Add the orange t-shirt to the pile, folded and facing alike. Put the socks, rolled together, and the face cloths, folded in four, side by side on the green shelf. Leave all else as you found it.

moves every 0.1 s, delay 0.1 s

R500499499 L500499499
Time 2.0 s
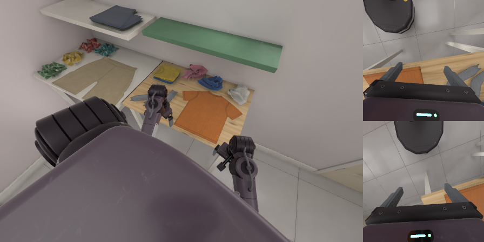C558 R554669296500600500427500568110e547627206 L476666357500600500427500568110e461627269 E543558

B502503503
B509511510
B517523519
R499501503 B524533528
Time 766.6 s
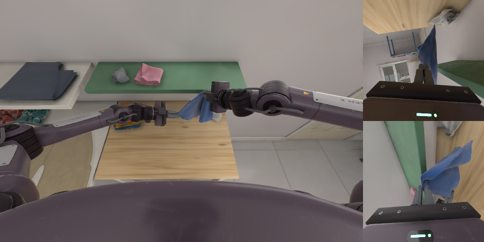C558 R527612356463558573499578437006e623555276 L500644349592534519491470595003e394584283 E500558

L484483499511493510500
R501498498502500500500 L484480500511493511500
R501497497 L484477500512493512500
R501497497503500500500 L485475500512493512500
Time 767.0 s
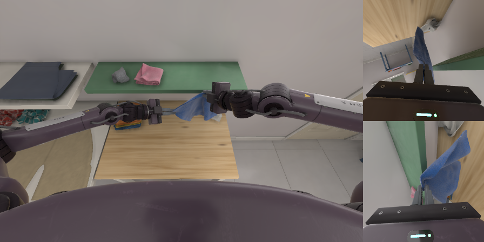C558 R527612355463556574499579439006e624556275 L493636349583544535488454588003e385576277 E500558

R501497497 L487474500512492511500
R501496497502500499500 L488472500512493511500
R501495498503500499500 L491472501511493511500
R501493499503500500500 L493471502510493510500
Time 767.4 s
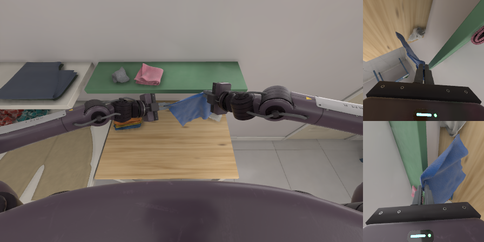C558 R528610355463554576500581442006e624556274 L487624350569550552489437576003e380570271 E500558

R501490500502500500500 L495471502509494509500
R501485500502500500500 L496470503509495509500
R501482500503500500500 L497469504508495508500e502489507
R501479500503500500500 L497468505508495508500
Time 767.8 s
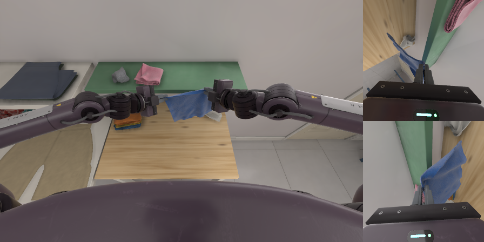C558 R528605355463551577500583444006e625555272 L485612352557551564492425566003e378566270 E500558

R501477500502500500500 L498468506508495508500
R501476500502500500500e500490501 L498468506508495507500
R500476501 L499467505506496506500
R500475502502500499500 L499468505503498504500
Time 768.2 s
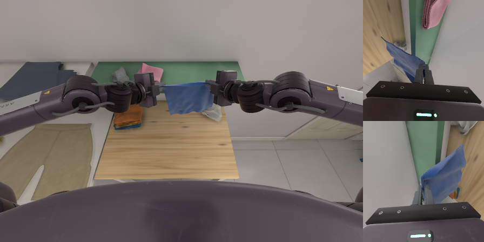C558 R528595355462549579500585447006e626551271 L484597355546549574496418557003e380561274 E500558

R500475503 L499469506502499502500
R500474504 L499470506502499502500e507486510
R500473505501501500500 L499470506502498502500
R500473505 L499471506502498502500
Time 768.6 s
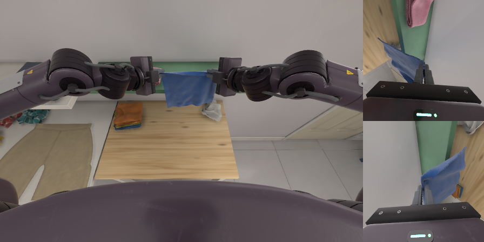C558 R528585358463548579500586448006e625548272 L484585358543548577498416554003e382557279 E500558

R501474505501500500500 L500474505502499502500
R501474505 L500474505502499502500
R500476505502500500500 L500476505502499502500
R500477505 L500478505502499501500
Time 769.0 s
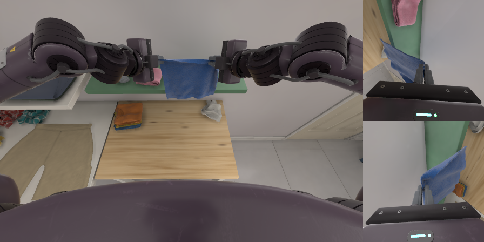C558 R528574360462547580500586449006e624544274 L484573361540547578499414552003e385553283 E500558

R500479504501500500490 L499481504502499501500
R500481503 L499483503
R500488501 L499489501
hold
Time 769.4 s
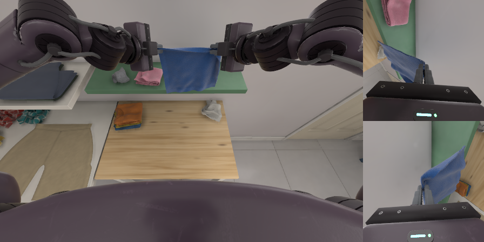C558 R528566363462546580500587450005e622541275 L484566363539546580500414550003e387549286 E500558

hold
L500499498
hold
hold
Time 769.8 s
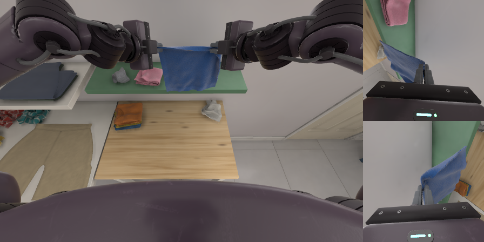C558 R528565363462546580500587450005e622541276 L484566363539546580500414550003e387549286 E500558

hold
hold
R500499499
hold
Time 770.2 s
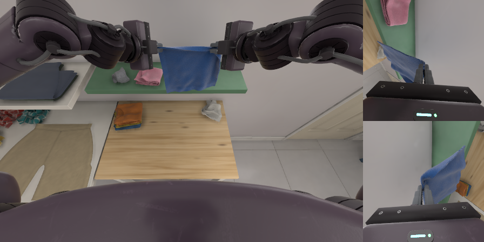C558 R528565363462546580500587450005e622541276 L484566363539546580500414550003e387549286 E500558

hold
hold
hold
hold
